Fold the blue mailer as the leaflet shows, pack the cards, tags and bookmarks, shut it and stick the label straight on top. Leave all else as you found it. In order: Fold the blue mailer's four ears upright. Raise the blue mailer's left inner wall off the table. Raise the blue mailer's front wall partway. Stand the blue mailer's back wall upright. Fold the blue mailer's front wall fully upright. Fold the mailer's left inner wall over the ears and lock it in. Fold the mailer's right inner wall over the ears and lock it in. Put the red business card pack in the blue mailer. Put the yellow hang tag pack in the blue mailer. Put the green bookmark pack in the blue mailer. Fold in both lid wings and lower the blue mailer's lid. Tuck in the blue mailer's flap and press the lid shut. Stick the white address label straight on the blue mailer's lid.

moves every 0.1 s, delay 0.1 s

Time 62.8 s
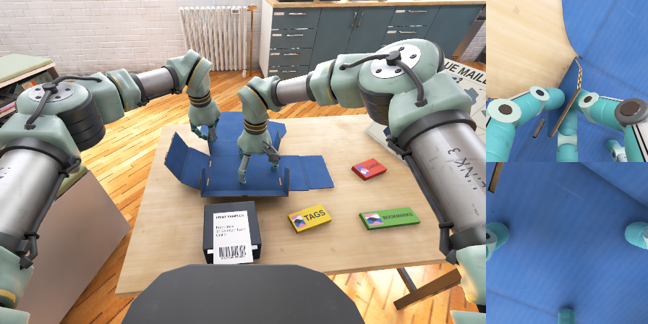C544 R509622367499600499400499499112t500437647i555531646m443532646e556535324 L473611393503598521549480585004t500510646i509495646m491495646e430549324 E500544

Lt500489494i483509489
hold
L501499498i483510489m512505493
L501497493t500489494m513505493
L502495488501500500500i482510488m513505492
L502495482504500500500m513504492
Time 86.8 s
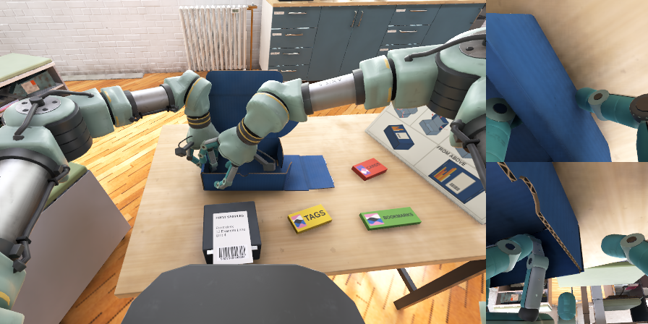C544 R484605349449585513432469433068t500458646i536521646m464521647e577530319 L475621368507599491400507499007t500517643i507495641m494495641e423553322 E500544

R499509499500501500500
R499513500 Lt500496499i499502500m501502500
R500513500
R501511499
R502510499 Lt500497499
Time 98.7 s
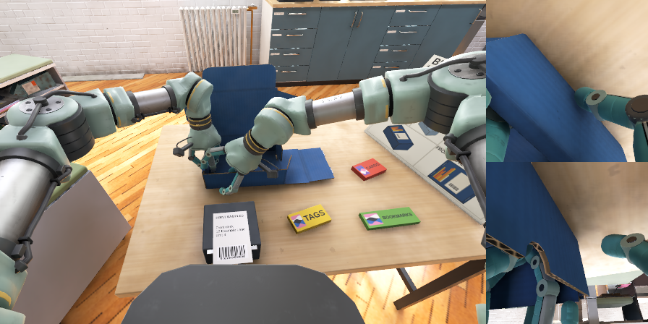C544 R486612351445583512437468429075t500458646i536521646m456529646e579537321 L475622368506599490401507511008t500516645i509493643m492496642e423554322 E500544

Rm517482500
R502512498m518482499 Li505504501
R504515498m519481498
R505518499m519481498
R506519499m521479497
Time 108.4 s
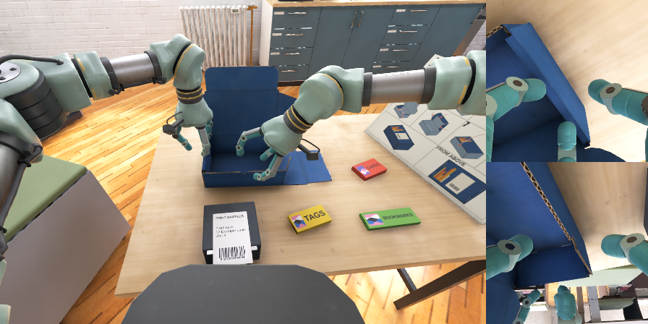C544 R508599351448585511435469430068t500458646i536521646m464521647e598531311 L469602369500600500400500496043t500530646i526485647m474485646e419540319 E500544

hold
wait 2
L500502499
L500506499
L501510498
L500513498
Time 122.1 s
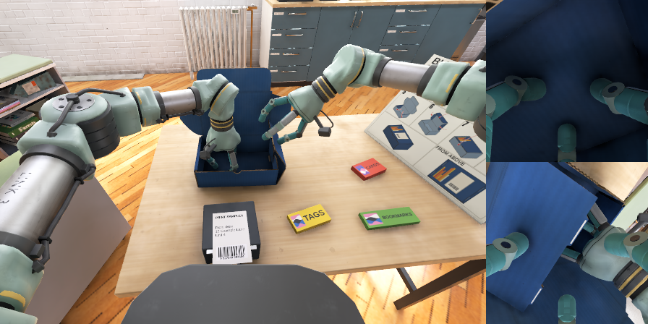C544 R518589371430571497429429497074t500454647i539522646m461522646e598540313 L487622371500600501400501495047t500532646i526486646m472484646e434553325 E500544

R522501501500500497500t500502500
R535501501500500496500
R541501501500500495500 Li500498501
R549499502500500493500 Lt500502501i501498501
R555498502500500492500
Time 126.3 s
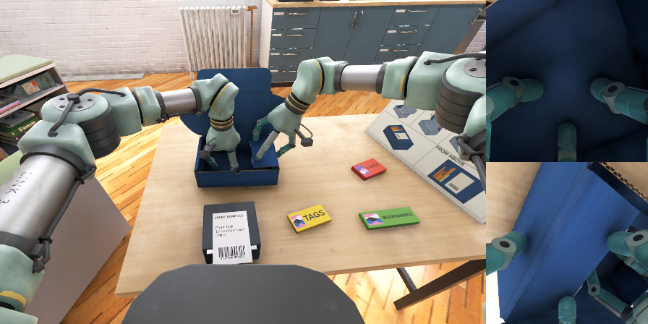C544 R517608373459591497409459496080t500452647i541524647m458524647e581535320 L487622371500600500400500495048t500532647i527483646m472484646e434553325 E500544

R498511500499500488500t500508499i492495499m510494499 Li506499502
R500510499498500489500t500508499i492495499m510494499
R500510499498499491500t500509499i492495499m511493499 Li507499502
R501508499498499492500t500510499i492495499m510493499
R502508499498500494500t500511499i491495499m511493498
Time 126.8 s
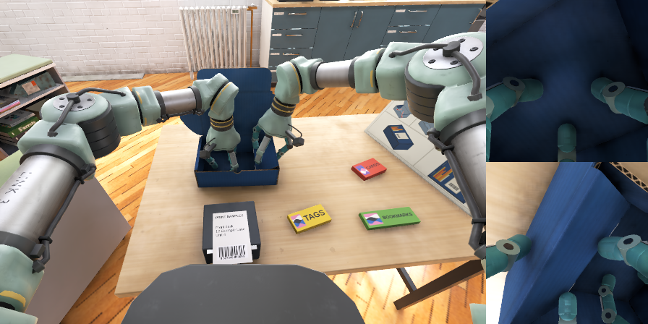C544 R517612373478597496403477497063t500458646i532519645m466520646e570532322 L487622371500600500400500495048t500532647i527483646m472484646e434553325 E500544

R502508499498500495500t500512498i491495498m511493497 Li507500502
R502508499498500495500t500513498i491495498m510493497
R501509499498499495500t500513497i491495497m510493497
R500508499498499496500t500513497i492495497m509493497e492512503 Li508500502
R500508499t500513497i492495497m509493497e496514504 Lt500502500
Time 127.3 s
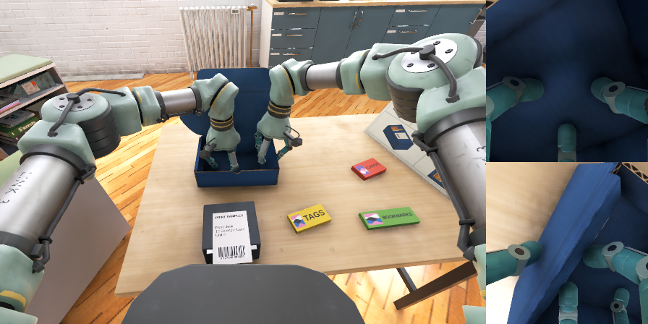C544 R519615373487599493401487497036t500469645i520512643m480513643e565533323 L487622371500600500400500495048t500533647i527484646m472484646e434553325 E500544

R500507499499500499500t500513497i493495497m508494497e499513503 Lm498499501
R501507499499500499500t500514497i493496498m507494497
R501507499499500499500i494495498m507494497
R501508499498500499500t500512496i494494497m506493496 Lt500500501
R501509498t500512496i494493496m507492496
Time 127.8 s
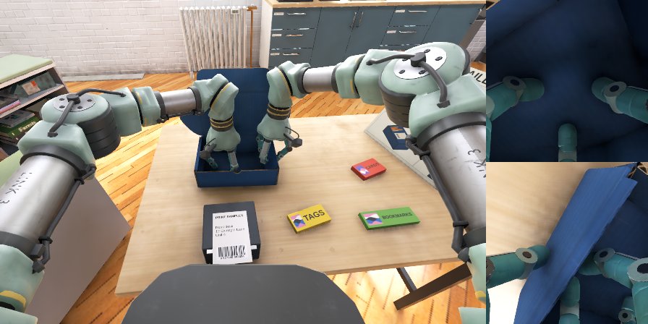C544 R520617373491599492400491497021t500476644i512509641m488510641e564536324 L487622371501600501400501495049t500533646i527484646m472484646e434554325 E500544

R501509498t500516495i491491495m509490495 Li509499502
R502509498499499500500i490490494m509490495 Lm499499501
R502509498t500515494m509490494 Li507500502
R502509499500499499500t500515494i491490493
R502509499i491490493m508490493
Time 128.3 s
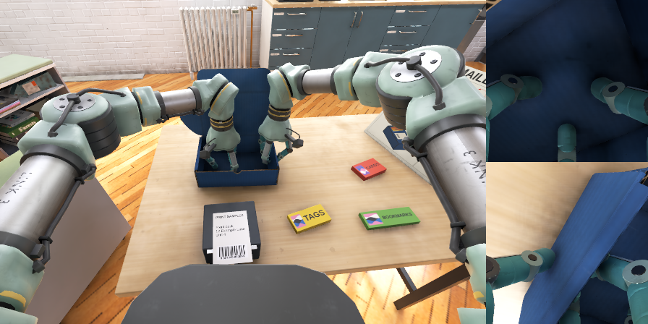C544 R522619373492599491400492497011t500481643i508507640m493508640e564537324 L487622371500600501400500495050t500532647i530484647m472484647e434554325 E500544

Li505499502
Rt500513495i490489492m509490493 Li503499502
Rt500513494i490489491m510489492
R500507499t500513494i489488491m511489492 Li502499502
Rt500514494i488488490m512489491
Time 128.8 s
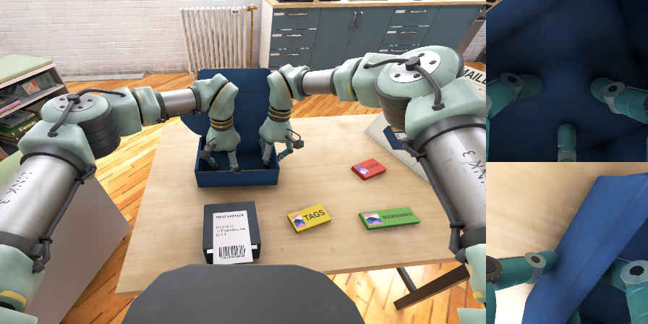C544 R523619374493599491400493496007t500484642i507507640m494507639e564537324 L487622372501600500400501495050t500532647i531484647m472484647e434554325 E500544

Rt500514493i487487489m512489490 Lt500501500i501499502m500499501
Lt500501500i501499502m500500501
Rt500515493i486487488m513488489 Lt500500501i500499502
Lt500499500
R498507499 Li500498501m501499500
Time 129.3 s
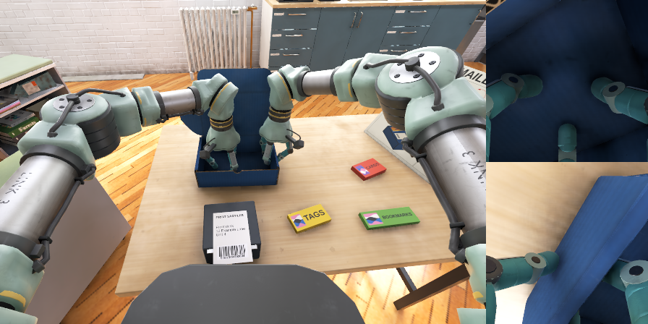C544 R523619374493599491400493496006t500484641i506506639m494506639e564537324 L487622371501600500400501495050t500533647i530485647m471484647e434554325 E500544

L499501499i499498501
R498508498 L499489499t500501500i500498501
R497508498 L499476499501504498500t500510500i508493501m493495500
Rt500516492i485490488m514489488 L500465499503510494500i509494500
L499462498505515490500i506497499
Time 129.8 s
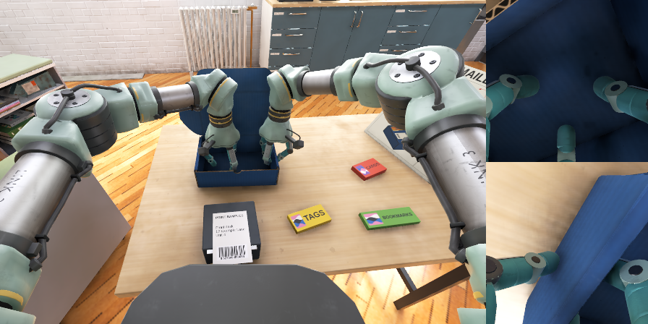C544 R522620373494599491400493497005t500485641i506505639m495505639e564537323 L487618371502600500400502498059t500538647i533480648m468481647e433552324 E500544

L498463498506517488500i502500498
L500467496506517487500i500501499
L504471493506517488500
L510479488507516488500
L515486483509516489500
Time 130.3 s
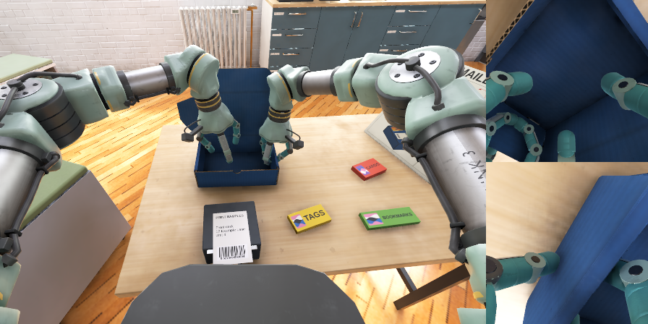C544 R523620373494599491400493497005t500485641i506505639m495505639e564537324 L488603369520598507404518523068t500542647i537479647m464478647e422546322 E500544

L519493477510516489500e479517494
L522497474510516489500
L524500472510516488500
L524501473510516488500
L525502474509515489500
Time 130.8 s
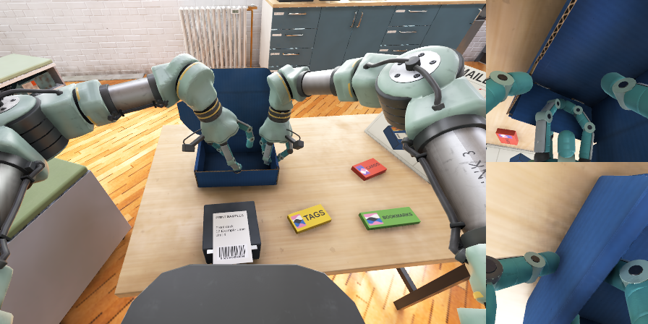C544 R523620373494599491400493497004t500485641i506505639m495505639e564537324 L499601359540591514418528551068t500542647i537479647m464478647e412554319 E500544

L525503478509514490500
L531505487507510493500
L536509496504506496500
R497507498 L532509501
L519506502
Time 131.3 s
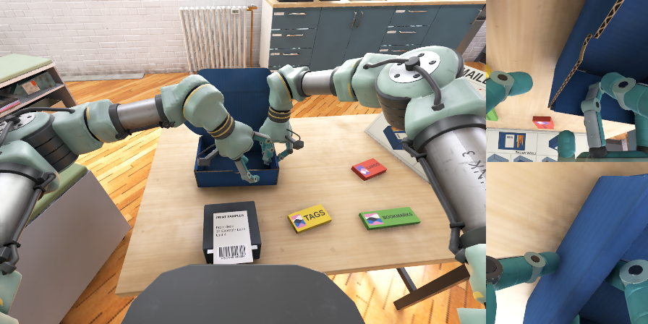C544 R523620373494599492400493497004t500485641i506505639m495505639e564537324 L511603354550585516429530564068t500542647i537479647m464478647e414560319 E500544

hold
hold
hold
hold
hold
hold
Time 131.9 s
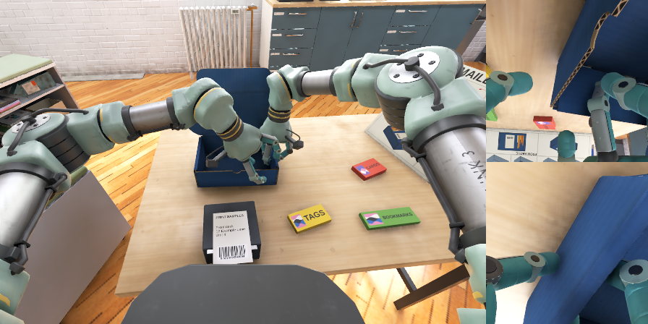C544 R522620373494599491400493497004t500485641i506505639m495505639e563537324 L514604354550585516429530564068t500542647i537479647m464478647e418561321 E500544

L499500501
hold
hold
hold
R497505498 L500499499
R497504498t500510496i491494494m509493494
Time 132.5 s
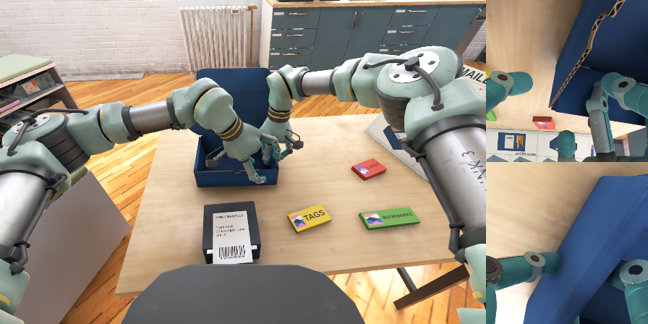C544 R522620373494599491400493497004t500485641i506505639m495505639e563537324 L514605354550585516429530564068t500542647i537479647m464478647e418561321 E500544

Rt500507498i495496497m504496497
Rt500504499i498498499m501497499
Rt500503500i500499500m499499500
Rt500502500i502500501m498500501
Rt500504500i500499501m500499501
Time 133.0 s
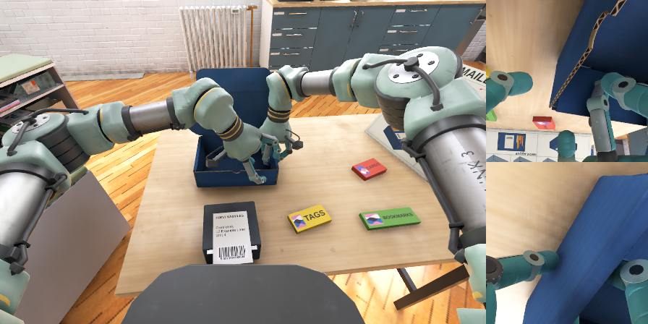C544 R522620373494599491400493496007t500484642i507505639m494506639e563537323 L514605354550585516429530564068t500542647i537479647m464478647e419561320 E500544

R499501497t500506499
Rt500505499i500498501m500498501
Rt500505499i499498500m501497500
hold
L500502499
Ri499498500 L501508498
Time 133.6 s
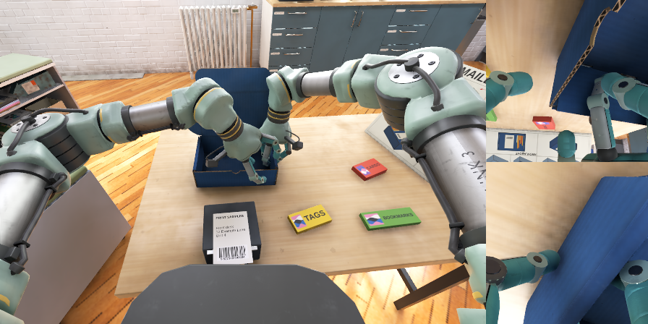C544 R522620373493599491400493496007t500485644i508506641m493506641e564537323 L514604354550585516429530564068t500542647i537479647m464478647e419561320 E500544

Rt500504499i500498500m500498500 L502513498
L501513498
Ri500498500 L500511499
Rt500505499i499498500m501497500 L498509499
L497509499
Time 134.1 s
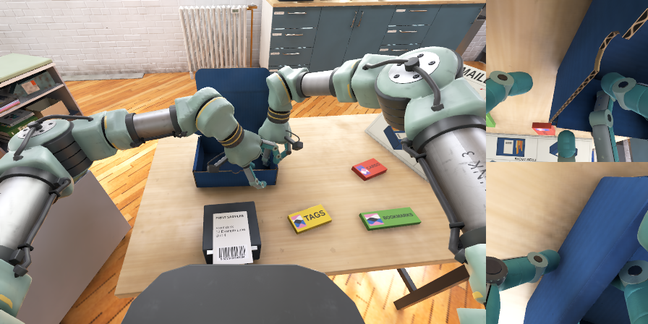C544 R522620373493599491400493496007t500485644i508506642m493506642e564537323 L514609353550585516429530564068t500542647i537479647m464478647e419564320 E500544

L496510499
L496512499m502502500
L496513499m503504500
L496513499m506507500
Lm508509500
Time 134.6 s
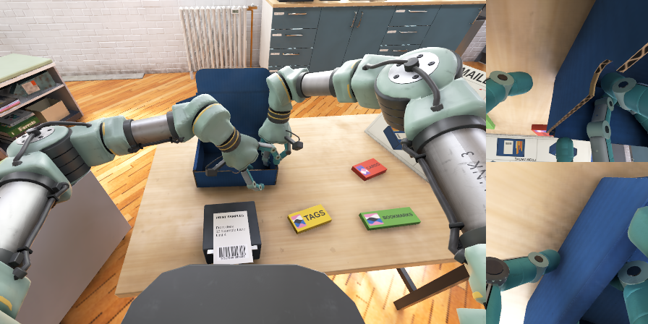C544 R522620373493599491400493496007t500485645i507506642m493506643e564537324 L513612354552584517430531564074t500542647i537479647m457472646e417566320 E500544

Lm510511500
Lm512513500
Lm514514500
Lm515516500
L499509499m517517499
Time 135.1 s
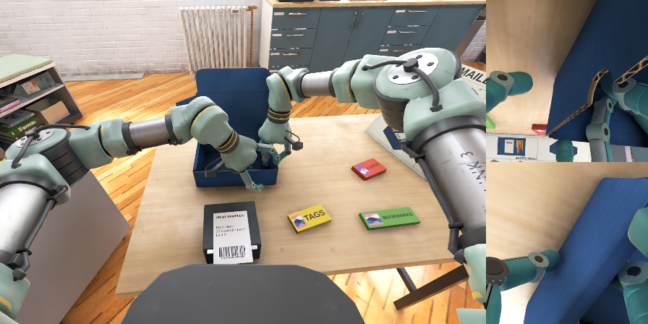C544 R522620373493599491400493496007t500485645i507507642m492506643e564538324 L513612354553583517430531565074t500542647i537479647m457472646e416567319 E500544

L498511498m518518499
R499502498 L497514499m519519498
L495516499m520520498
R499503498 L495518499m521521497
L494520499m523523496
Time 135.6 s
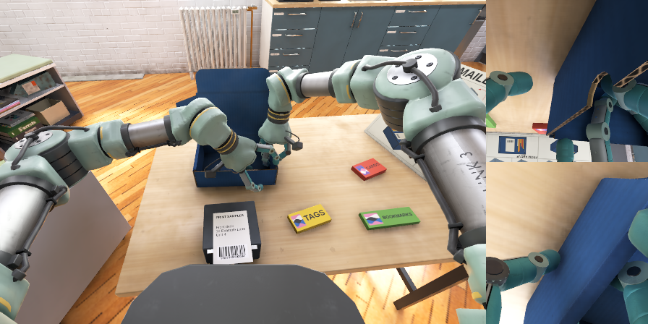C544 R522621374493599491400493496007t500485645i507507642m492506643e563538324 L512613354554582518431531565075t500542647i537479647m456472647e415568319 E500544

L495521499m525525496
L495521499m528526495
Lm530528494
Lm532530493
Lm534531491
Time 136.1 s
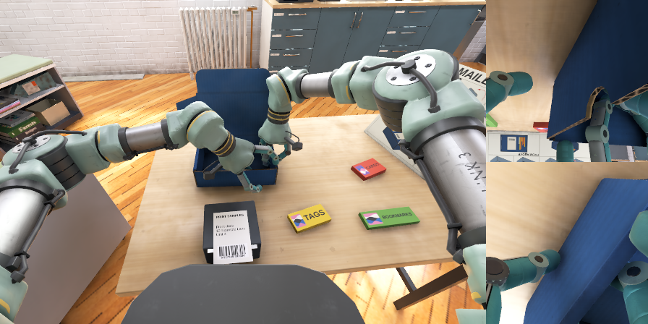C544 R522621374493599492400493496007t500485645i507507642m492506643e563538325 L512613355556581519432531566077t500542647i537479647m453471647e414570319 E500544

Lm536532490
Lm538533489
Lm538534488
Lm538534487
hold
Lm538535486
Lm538535486
Lm538535485
hold
Ri500497499
Rt500503499i501498501m500498500
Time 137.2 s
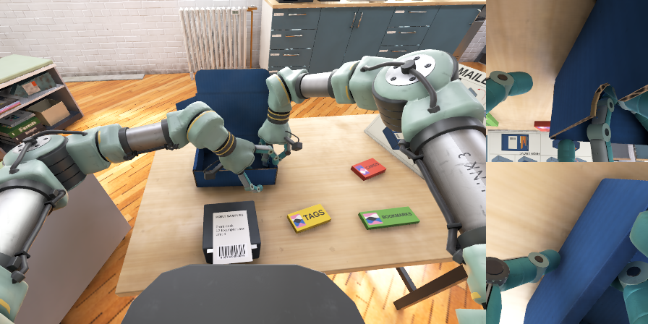C544 R522621374493599492400493496007t500485645i507507642m492507643e563538325 L512613355556581519433531567075t500542647i537479647m454473646e414570319 E500544

R499501499t500499501i506501503m495501502
Rt500493501i512504504m489504503
R499500499t500495501i510503503m491503503
Rt500491501i511505502m490505502
Rt500495501i506503501
Lm537535485
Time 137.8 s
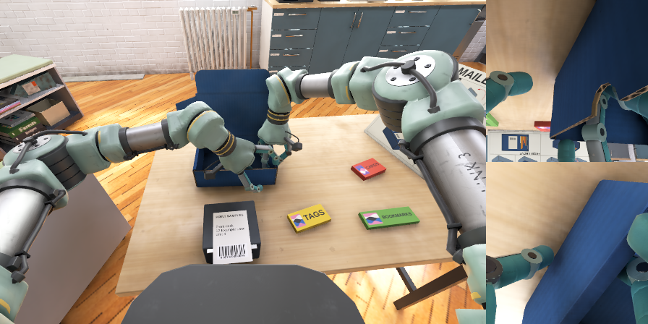C544 R522621373493599491400492496032t500475647i521512647m480512646e563538325 L512613355556581519433531567075t500542647i537479647m454473646e414570319 E500544

hold
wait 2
L495517500494497507500
L496514500
L497510500
L497507500
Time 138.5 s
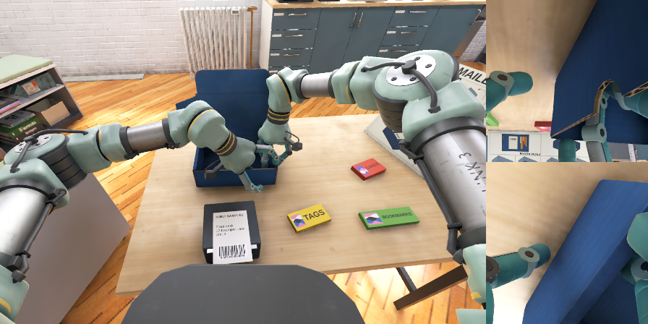C544 R522621373493599491400492496034t500475647i522512647m478513647e563538324 L513613354556581518433531567074t500542647i537479647m455474646e414570319 E500544

L497504500
L499503498m531526487
R501499499m501499500 L499501498m529524488
Ri501497500 L499499499
Rm501498500 L499498499m526518490
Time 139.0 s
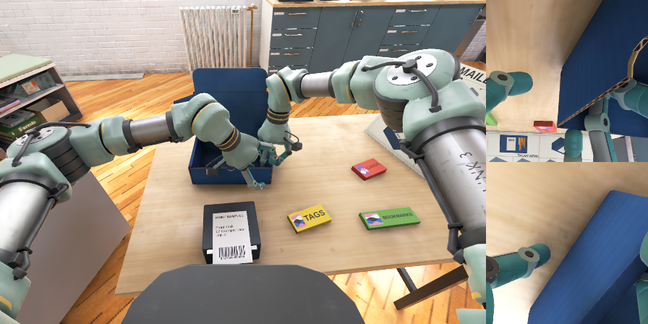C544 R521621373492599491400492496036t500475647i521516647m478514647e563538324 L514610354553583517431531565063t500542647i537479647m468490644e416567319 E500544

Ri500494499 L500497499m520512492
Ri500493499 L499493499m515508495
Ri500493499 L498488498m511505496
Ri500493499 L497487498m508503498
Ri500493499 Lm502502499
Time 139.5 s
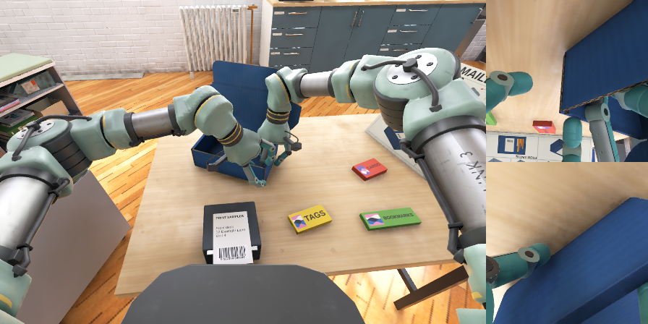C545 R521621372493599491400493497035t500475647i522514647m479512647e563537323 L514607353551585515430531564054t500542647i537479647m480494643e418564320 E500544

Ri499495499 Lm491492503
Lm484485505
Ri499498499 Lm484485504
Rt500502499i499499500 Lm489490502
Ri499500500
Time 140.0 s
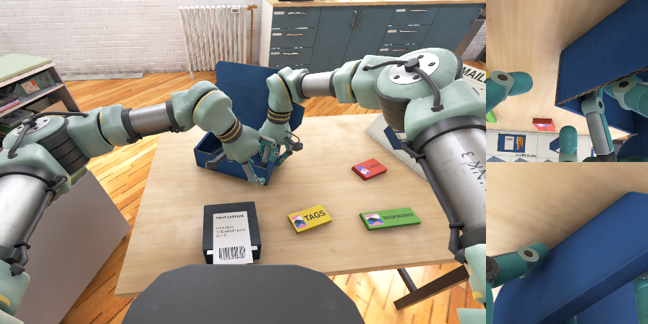C544 R522621373493599491400492496034t500474647i522510646m479512647e564538323 L513606353551585516429531564065t500542647i537479647m468482646e418562320 E500544

hold
R501498498t500502499i499500500 L501498498
Ri500501500
R501498498 L501498498
hold
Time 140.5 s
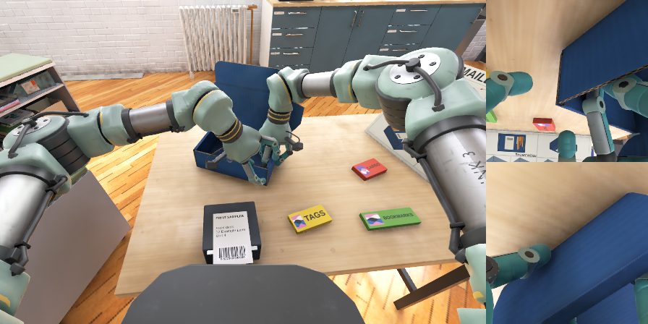C544 R522621372493599491400492496033t500475646i521511646m479512647e564537323 L514606353550585516429531564068t500542647i537479647m464479646e418562320 E500544

Ri500501500
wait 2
Ri498499499m503499499
Rt500509497i488493495m513493494
Rt500517493i479488489m522487488
Rt500519491i477486486m523486486
Ri484489489m514491490
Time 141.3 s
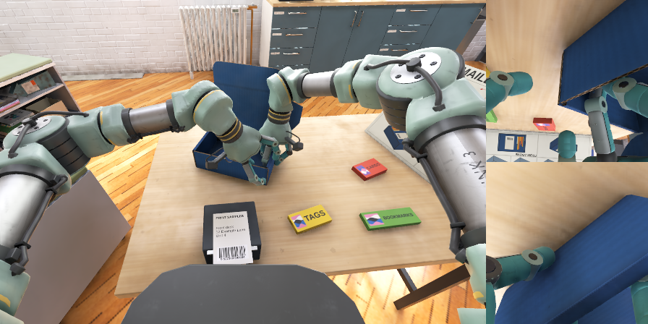C544 R522621372493599491400492496013t500482644i511509643m490506641e564537323 L514606353551585516429531564068t500542647i537479647m464479646e418562320 E500544

R500499498t500515493i487490492m511492493
R500500498 L501497496500501500500
Rm511491493 L505492491500503500500
Rt500516492i486489490m512490491 L504488486500504500500
R501500499 L495487485
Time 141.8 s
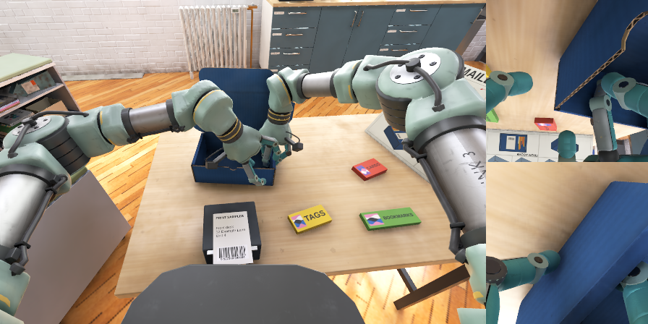C544 R522621372493599491400493496004t500485644i506506641m495504640e564537323 L514605352551585515430531564068t500542647i537479647m464479646e418561320 E500544

L487489487
L487493492
R500501498
hold
hold
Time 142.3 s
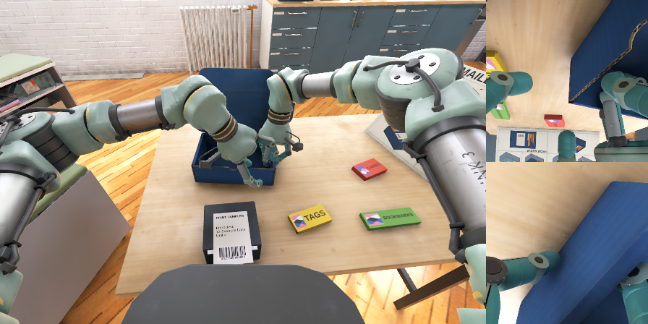C544 R522621373493599491400493496004t500485644i506506642m495504640e564538323 L511601348551585514431531566068t500542647i537479647m464479646e415560319 E500544

hold
R501500498
R504500496500498500500
R507501493500497500500
R510501490500495500500m512489490
R512500489500494500500e514503499
